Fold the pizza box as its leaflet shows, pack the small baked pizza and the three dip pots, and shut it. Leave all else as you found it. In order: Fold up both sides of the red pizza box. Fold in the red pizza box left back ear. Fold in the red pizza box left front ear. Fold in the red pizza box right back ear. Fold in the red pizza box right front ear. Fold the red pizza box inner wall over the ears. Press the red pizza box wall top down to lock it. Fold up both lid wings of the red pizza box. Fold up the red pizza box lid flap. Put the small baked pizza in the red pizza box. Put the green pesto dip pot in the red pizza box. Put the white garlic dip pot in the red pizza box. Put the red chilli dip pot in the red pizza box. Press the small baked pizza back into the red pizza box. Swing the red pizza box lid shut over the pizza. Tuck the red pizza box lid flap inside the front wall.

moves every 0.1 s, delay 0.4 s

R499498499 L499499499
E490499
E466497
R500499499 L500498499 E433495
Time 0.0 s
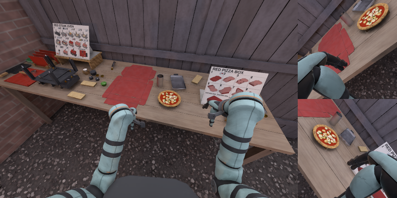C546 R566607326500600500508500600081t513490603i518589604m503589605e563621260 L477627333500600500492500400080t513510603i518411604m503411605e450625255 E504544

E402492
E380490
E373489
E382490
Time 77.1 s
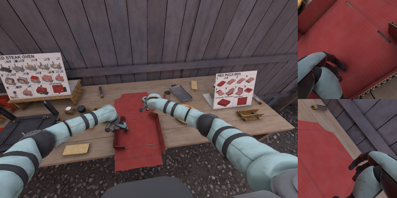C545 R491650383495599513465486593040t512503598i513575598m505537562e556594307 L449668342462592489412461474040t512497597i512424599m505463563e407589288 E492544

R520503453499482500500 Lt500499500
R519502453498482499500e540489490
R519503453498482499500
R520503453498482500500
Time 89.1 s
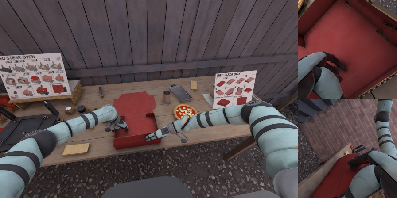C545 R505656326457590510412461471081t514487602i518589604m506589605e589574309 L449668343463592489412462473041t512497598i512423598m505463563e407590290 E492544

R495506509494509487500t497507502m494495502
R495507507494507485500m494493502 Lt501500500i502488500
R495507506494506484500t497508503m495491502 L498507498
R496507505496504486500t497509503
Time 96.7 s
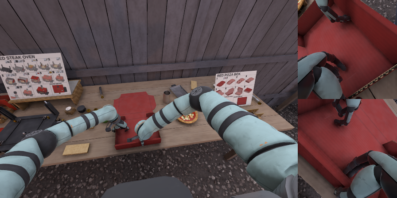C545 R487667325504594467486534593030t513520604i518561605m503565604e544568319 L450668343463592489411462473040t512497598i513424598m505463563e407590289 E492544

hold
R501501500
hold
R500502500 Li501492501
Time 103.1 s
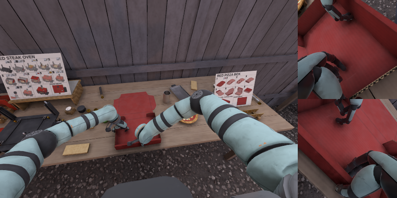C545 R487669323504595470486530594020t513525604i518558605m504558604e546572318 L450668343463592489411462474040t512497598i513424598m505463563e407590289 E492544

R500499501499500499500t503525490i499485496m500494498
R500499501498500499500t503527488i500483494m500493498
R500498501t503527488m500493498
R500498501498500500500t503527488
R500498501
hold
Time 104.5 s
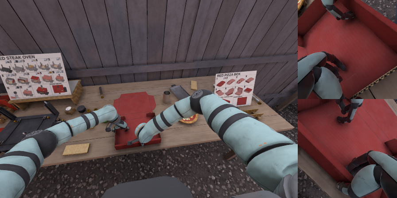C545 R488669323504595468486532594012t513530603i519554604m504555604e546571318 L450668343463592489411462474040t512497598i513424598m505463563e407590289 E492544

R500499497510500502500i498482494m500492498 Li500490501
R500499498510499501500
R500499498510499502500
R500499498510500502500t503522490i500482493m500492497
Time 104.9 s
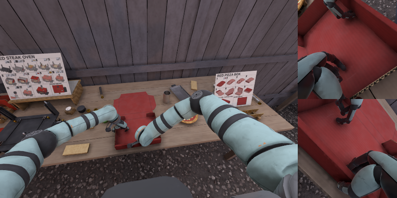C545 R488669322504597475486525596011t513531603i519554604m504555604e546572318 L450668343463592489411462474040t512497598i513424598m505463563e408590289 E492544

R500500498510500502500
R500500499509500501500e506516494
R500499499506500501500
hold
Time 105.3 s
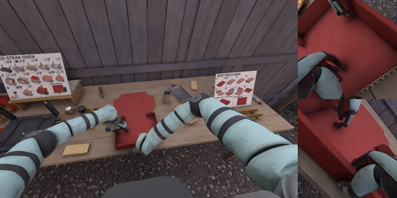C545 R488669322501600491485509598008t513533602i517553605m504554604e546575317 L450668343463592489411462474040t512497598i513424598m505463563e408590289 E492544

hold
Ri497483493m500493497
hold
L497504497
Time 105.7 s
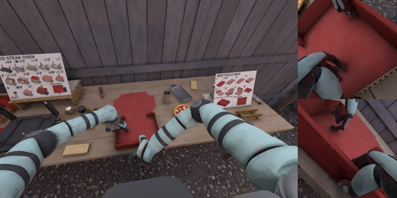C545 R488669321499600503485497599005t513535602i519552605m504553604e547581315 L450668343463592489411462474040t512497598i513424598m505463563e407590289 E492544

L496494498499499503500
L496480497499497502500
L500464493i501498500
L505456484500500500500i500507500
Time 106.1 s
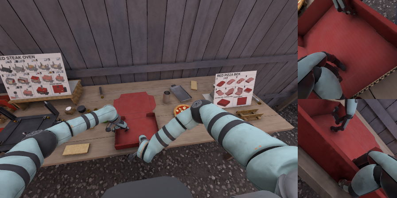C545 R488669321499600504485496599004t513535602i517551604m503552604e548581315 L450668343463592489411462474040t512497598i513424598m505463563e408590289 E492544

L512469473502504492500i500509499
L518487465503507484500
L520495462504508480500
L520499463505508479500
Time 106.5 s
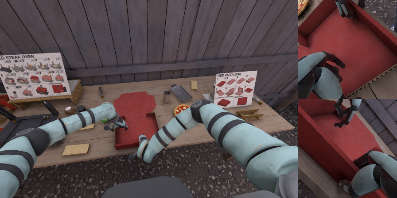C545 R488669321499600503485496599004t512535602i516551604m503552604e548580314 L449660341463592488413461471045t512497598i513415599m505463563e402585288 E492544

L517506469504507482500
L512510478503506487500
L507507488501503493500
hold
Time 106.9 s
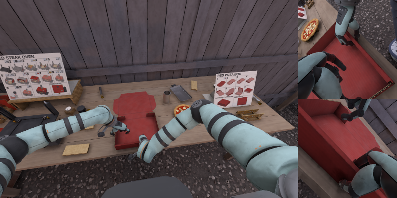C545 R488669321499600504485496599004t512535602i516551605m503552604e548581314 L456652328481598495405480478040t512497598i513424598m505463563e391586280 E492544

hold
hold
L502504500
L502509500
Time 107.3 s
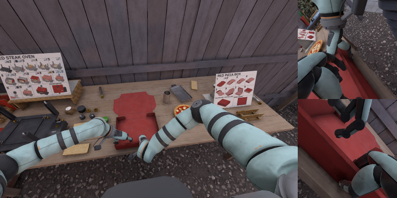C545 R488669321499600503485496599004t512535602i516551605m503552604e548581315 L462655318500600500401500486040t512497598i513424598m505463563e387592270 E492544

L502509499
L501506499
L501506499t501500500
hold
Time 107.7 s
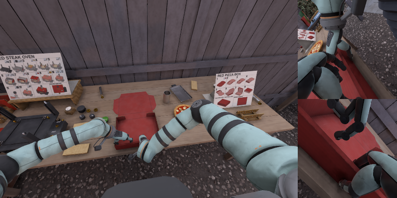C545 R488669321499600503485496599004t512535602i516551605m503552604e548581314 L463656318500600500401500486040t512497598i513424598m505463563e388593270 E492544

hold
Rt503515494i500486495m501494497 L500507499
Rt501505498i500495498m500498499 Lt501499501
Rt500499500i500501500m500501500 L500508498i499501501
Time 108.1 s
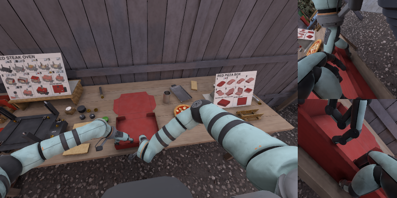C545 R488669321499600504485496599004t512535602i516551605m503552604e548581315 L463658319500600500401500486041t512497597i513424598m505463563e389594271 E492544

Rt500499500i500501500 L500509498i499501501
Rt500498500i500501500m500502500
Rt500498500i500502500m500502500
Rt500491501i500505500m500506500
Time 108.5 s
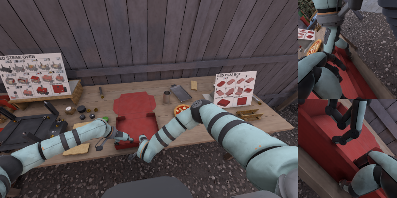C545 R488669321499600504485496599004t512535602i516551605m503552604e548581315 L463658319500600500401500486041t513498597i513424598m505463563e389594271 E492544

Rt500488502i501508500m500508501
Rt501488502m500506501
Ri501502500m500502500 Lt502499502i500501502
R501499500t501495501m500499500
